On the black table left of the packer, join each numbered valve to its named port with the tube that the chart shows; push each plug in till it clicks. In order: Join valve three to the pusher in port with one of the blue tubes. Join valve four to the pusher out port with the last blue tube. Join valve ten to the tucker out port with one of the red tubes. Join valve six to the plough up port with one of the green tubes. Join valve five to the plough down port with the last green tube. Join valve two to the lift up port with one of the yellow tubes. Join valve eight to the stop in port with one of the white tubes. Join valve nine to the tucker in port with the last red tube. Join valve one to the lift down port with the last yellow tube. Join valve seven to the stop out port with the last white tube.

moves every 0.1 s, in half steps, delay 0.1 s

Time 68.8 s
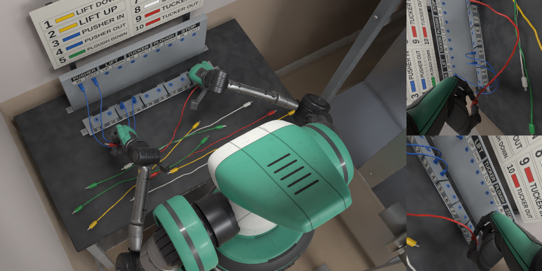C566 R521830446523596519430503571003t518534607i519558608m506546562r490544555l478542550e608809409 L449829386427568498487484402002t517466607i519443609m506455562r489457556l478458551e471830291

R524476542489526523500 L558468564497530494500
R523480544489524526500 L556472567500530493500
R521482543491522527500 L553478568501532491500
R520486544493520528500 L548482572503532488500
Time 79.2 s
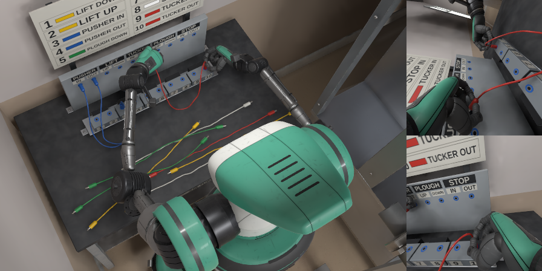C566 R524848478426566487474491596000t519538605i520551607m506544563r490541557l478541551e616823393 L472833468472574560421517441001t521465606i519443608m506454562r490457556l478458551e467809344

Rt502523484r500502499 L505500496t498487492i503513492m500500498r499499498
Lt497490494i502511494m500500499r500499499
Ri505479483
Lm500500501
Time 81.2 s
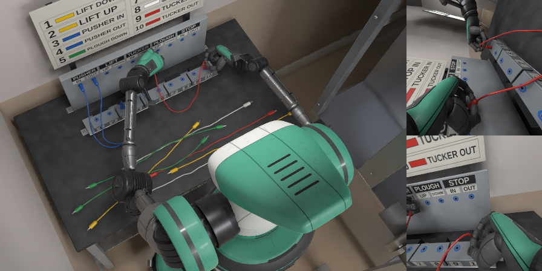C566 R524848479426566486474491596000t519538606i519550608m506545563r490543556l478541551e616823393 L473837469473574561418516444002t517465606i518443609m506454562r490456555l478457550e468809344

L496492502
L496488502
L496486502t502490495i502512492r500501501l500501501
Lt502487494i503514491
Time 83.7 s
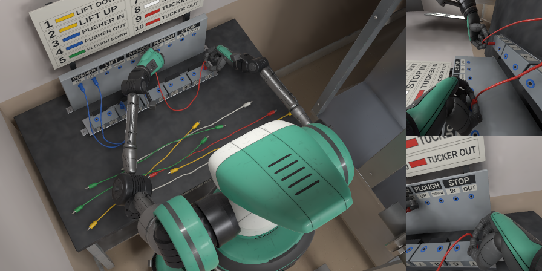C566 R524848478426566486474491596000t519538606i519551608m506545563r490543556l478541551e616823393 L472833470468566568418517445002t520466607i519443608m506455563r490457556l478458551e467811342

L491496504490502494500
L497502501479502488500t500502500i500498500
L504504498484502491500t500503500i500498500
L503504495t500504501i500497500
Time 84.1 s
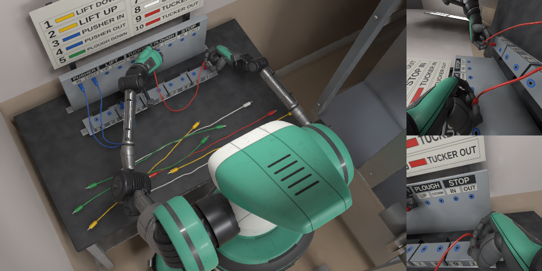C566 R524848479426566486474491596000t519538606i519551608m506545563r490543556l478541551e616823393 L471833469472573563419517444005t520468607i519441609m506455563r490457556l478458551e467808345

L506502490498500499500t500503500
L509500484t499500500i499497500m500501504r500501504l500501503
L509502484t498498499m500502507
L508502486i499499499m500502507r500502507l501502506
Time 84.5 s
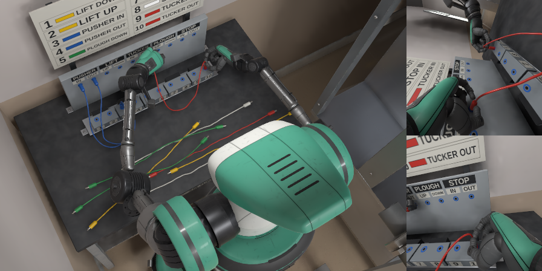C566 R524848479426566486474491596000t519538606i519551608m506545563r490543556l478541551e616823393 L473833467473574562419516444009t520471607i519438609m506456564r490457557l478459551e466809343

L504500493m500500506l500501504
Lm500499505r499499503l500500503
Lr500500502l500500502
Lr500500502
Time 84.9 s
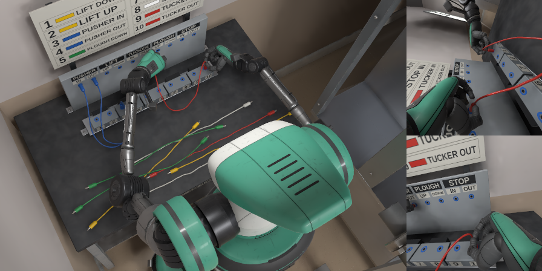C566 R524848479426566486474491596000t519538606i519551608m506545563r490543556l478541551e616823393 L474833465473574562419516444007t518469606i518437608m506457572r490459563l478460557e466811341

Li500501500
Ll501500501
Lr500501501
L501502503
Ll500501501
hold
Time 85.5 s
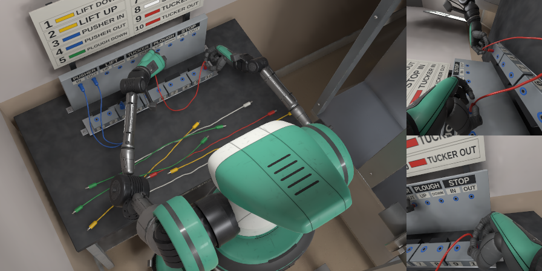C566 R524848479426566486474491596000t519538606i519551608m506545563r490543556l478541551e616823393 L474833465473574562419516444007t518469606i518438608m506456574r490460566l479460559e466811341

L499500502
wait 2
L500500500
Lt499495500i500505500
hold
Lt500496500i501505500
Li501505500
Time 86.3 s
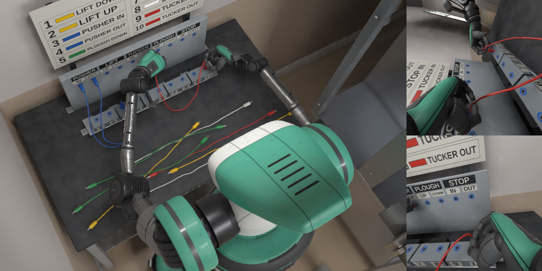C566 R524848479426566486474491596000t519538606i519551608m506545563r490543556l478541551e616823393 L474833465473574562419516444000t517464606i518442608m506456574r490460566l479461560e466811341

Lt500499500i500505500
Lt500499500i500505500
Lt500497500
Lt500497500i501505499
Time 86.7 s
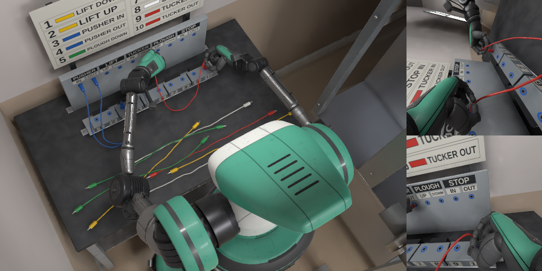C566 R524848478426566486474491596000t519539606i519551608m506545563r490543556l478541551e616823393 L474833465473574562419516444000t517463606i519447608m506456574r490460566l479461560e466811341

Lt500496500i501505498
Lt500495500i501505498
Lt500499499i500501499
Lt501490494i502510493m500500499r500500499l500499499
Lt502481487i504518486m500500497r500500497l501500497
Lt504476481i506523480
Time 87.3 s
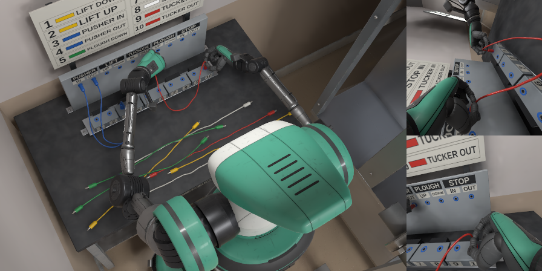C566 R524848479426566486474491596000t519539606i519551608m506545563r490543556l478541551e616823393 L474833465473574562419516444000t518461607i519448609m506456573r490460566l478461559e466811341

Lt504476482m500500497r500500497l501499497
Lm500500497r500500497l501499497
L497500505m500500497r500500497
L495500509m500500497r500500497l500500498
L493498512m500500497r500500497l500500498
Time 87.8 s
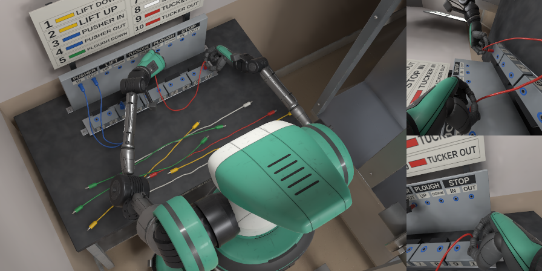C566 R524848478426566486474491596000t519539606i519551608m506545563r490543556l478541551e616823393 L474833465473574562419516444000t518461607i519449608m506456569r490460561l479460555e466810342

L491498516m500500497l500500498
L489500519m500500497r500499498l500499498
L485500521m500500497
L484500523m500499498r500499499
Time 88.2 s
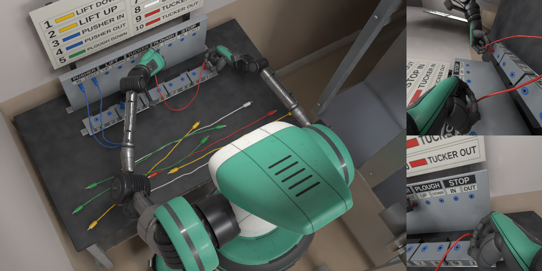C566 R524848478426566487474491596000t519539606i519551608m506545563r490543556l478541551e616823393 L474833466473574561418516444000t518461606i519449608m507456565r490460558l479460552e466809343

L487502522r499499499l500499499
L485502521i505522482m500499499
L485502521r499499499
Lr500499499
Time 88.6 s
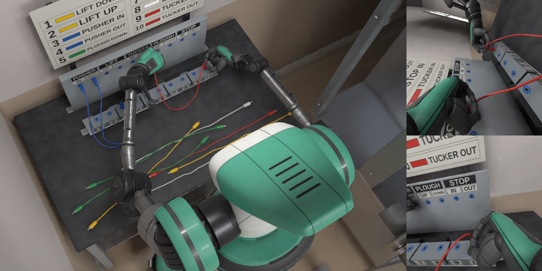C566 R524848478426566487474491596000t519539606i519551608m506545563r490543556l478541551e615823393 L473833467473574561418516445000t518462606i520449607m507455563r490459557l478458551e467808344

Lr500498499
hold
R498506503t502521485i505481484m500500501r500500501l500500501 L488502516t502478486i504519485m500500501r500499500
R499500502t500510493i502493492m500500502r500499502l501498502 L494502506t501489494i502507494m500501505r500502503l501502502
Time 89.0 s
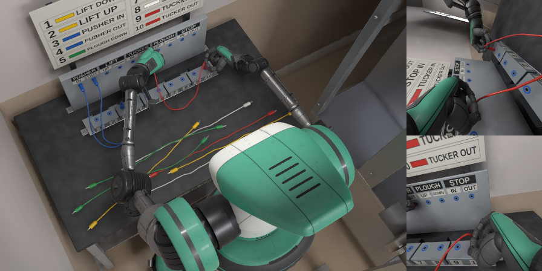C566 R524848478426566487474491596000t519539607i519551608m506545563r490543556l478541551e616823393 L473833467473574562418516445000t518462606i520449607m507455563r490457556l478458551e467808344

R501498503t499497500i499508499m500499506r500499505l501498505 L499500502t500503499i499492499m500499507r500501505l501502505
R502496504t498491500i498513500m500499506r500498505l501498507 L500498500t499508502i498487500m500501509r500502506l501502508
R506482501t498489501i498513500m500499505l500499506 L503492490t499510503i498486501l500501506
R510466494t499491501i499508501r500500502 L508484475t499510503i499492501r500500502
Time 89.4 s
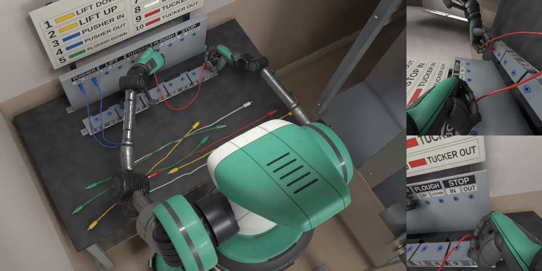C566 R525847478426566486474492596007t518532606i518563607m507544569r490541562l479539558e617822393 L473832467473574562419516444006t518468607i518438607m507456572r490459562l479461558e466810342

R516452477t500497500i500502500m500500505r500500502 L508480454501498498500t500504500m499500502r500500502
R522442450t500501500r500500502l500500501 L503480432501496498500t500500499i500501500r500500502l500500501
R521448431504500498500i500499500r500500502 L494484418501488498500t500498499m500500501r500500502
R518464422511500490500t500501500r500500502 L489492412504478498500r500500502
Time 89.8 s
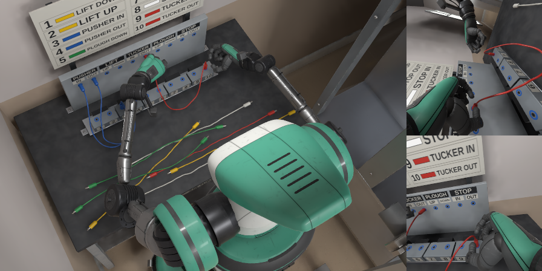C566 R529837471426566487475491596010t517529607i518565608m507544574r490541564l478539559e623822390 L474829456471574561420517442011t518472607i518435607m506456574r490459564l478461559e463814335

R512480428519500483500 L483502414506472497500
R509492445524500479500r500499501 L476506419506468497500
R504502458526500476500r500499501 L471508423505466496500
R502506462525502473500 L468512424505466496500
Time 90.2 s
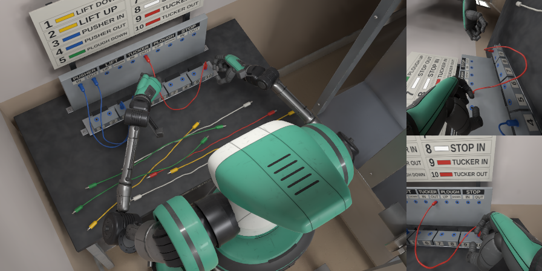C566 R532834458436577498474480594009t517530607i518564608m507544574r490541565l478539559e631822381 L470829437461572557435522428010t518471606i518436607m506456574r490459566l478461560e461822316

R503508460523504472500 L466514427503466495500
R503508460524504470500 L462516427500466496500
R503508460523504469500 L462516427499464497500
R502512462520506470500 L459518427498464496500
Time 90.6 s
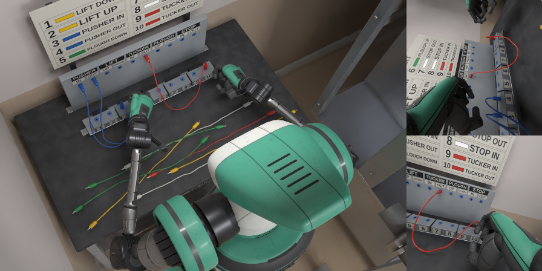C566 R533837449457588517471468590009t517530606i518564608m507544574r490540566l478539559e631825374 L461832419449572546458526413010t518471606i518436607m506456574r490459566l478461560e469830297

R502512462518508469500 L457520431496464495500
R502514462517508466500 L456522433495466497500e544514456
R501514463516508465500 L456522433492466498500e543510462
R501516463511508465500 L456522433489466498500
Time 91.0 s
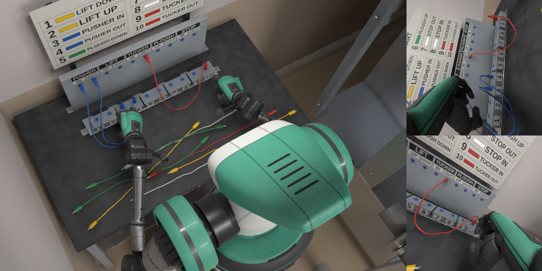C566 R534839442477593529468464588009t517530606i518564608m507544574r490540566l478539559e628828370 L453836405442575533479525405010t518471606i518436607m506456574r490459566l478461560e475832289

R500516465508506466500 L457522435489466498500
R499518467508506463500 L456524437487466499500
R500520468504506461500 L457524438486466501500
R500520468502506462500 L459526439486466501500
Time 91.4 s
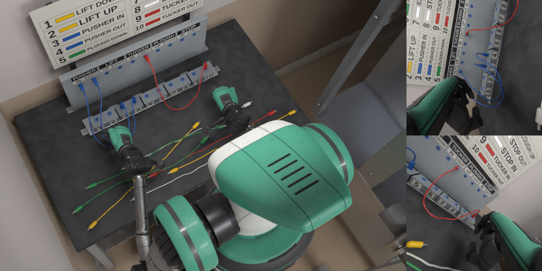C566 R536843435504593536464467587009t517530606i518564608m507544574r490540566l478539559e622830369 L443841391438577512503517401010t518471606i518436607m506456574r490459566l478461560e481833282

R501520470501504463500 L458526441486468501500
R500520472501504463500 L460528442483468502500
R502522473501504463500 L460532442485468503500
R501524475499502462500 L461538440485470503500
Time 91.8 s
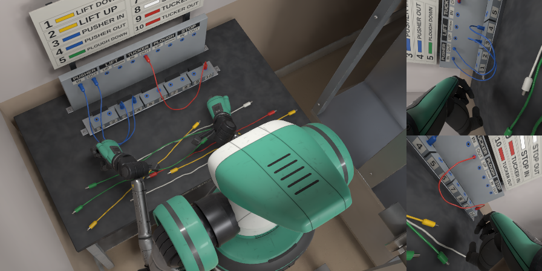C566 R537849428534587536459479589009t517530606i518564608m507544574r490540566l478539559e612833370 L433848375437577486529506404010t518471606i518436607m506456574r490459566l478461560e487833279

R501530475497500461500 L465544440486476504500
R501538475497500461500e470504508 L471550446492486502500
R503542479498500471500e481502505 L482552459495492501500
R504548486499500486500 L493550477
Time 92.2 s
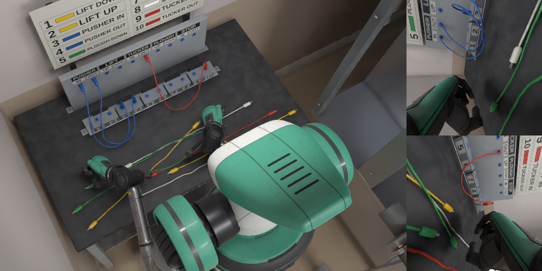C566 R538855423554576535456490589009t517530606i518564608m507544574r490540566l478539559e607834371 L427856364439575474540500408010t518471606i518436607m506456574r490459566l478461560e489833275

R502540492 L500536493
L501516498
R500504500
R500500500 L500500500
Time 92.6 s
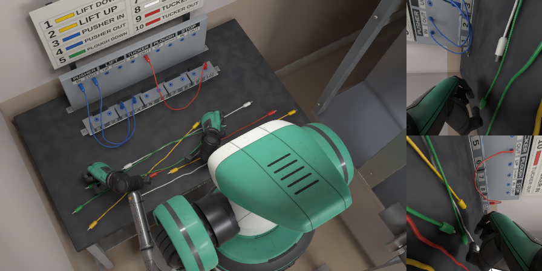C566 R539861422557575535455492589009t517530606i518564608m507544574r490540566l478539559e606834370 L427863362439574472541499409010t518471606i518436607m506456574r490459566l478461560e491832273

hold
R502506501 L499506502500498500500
R502518501500498500500 L496518502502494501500
R502526501 L496524502502494501500
R503524499500498500500 L499522502
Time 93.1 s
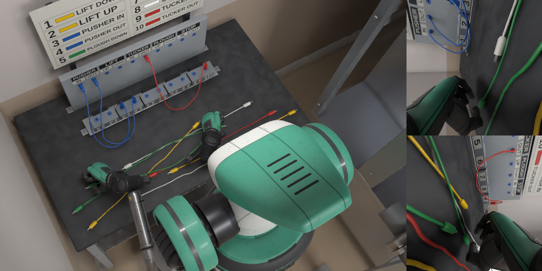C566 R539863422556575535455492589009t517530606i518564608m507544574r490540566l478539559e607834370 L426865363439574471543500410010t518471606i518436607m506456574r490459566l478461560e491833274

R501518498 L501516503
R502512497 L499512502
R502508497 L499508502
R502506497 L499506502
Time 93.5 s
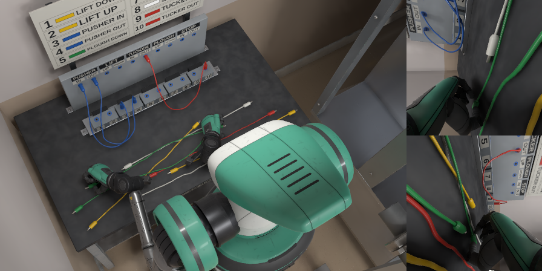C566 R539867422556575536454492589009t517530606i518564608m507544574r490540566l478539559e608834369 L426868363439574471544500410010t518471606i518436607m506456574r490459566l478461560e492833275

R502504497
L500504500
hold
hold
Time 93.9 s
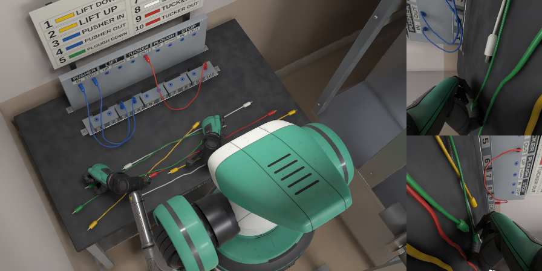C566 R539868421556575536454492589008t517531606i518564608m507544574r490540566l478539559e608834369 L426869363439574471544501410010t517471606i518436607m506456574r490459566l478461560e492833275

Rt501504501i501495500 Lt501496500i501505500
hold
Ri501495500
Rt501502500i500495500 Lt500497500i500504500
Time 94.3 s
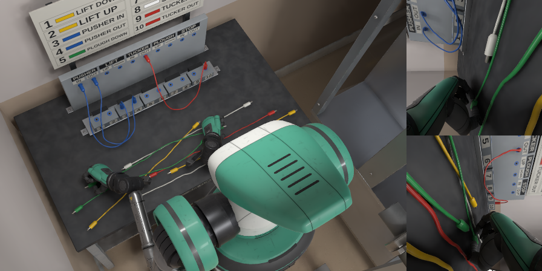C566 R539868421556575536454492589004t517534606i518560608m507544574r490540566l478539559e608834369 L426869363439574471544501410005t517468606i518439607m506456574r490459566l478461560e492833275

Rt501501498i500496498 Li500504500
Rt502510494i502489493m500500498r500500498l501501498 Lt500499501i500504501
Rt503519488i504482487m500500497r500500497 Lt501494497i501507497m500500499r500500499l500500499
Rt503516491i503485491m500500497l501501497 Lt503485491i503514491m500500497r500500497l501500497
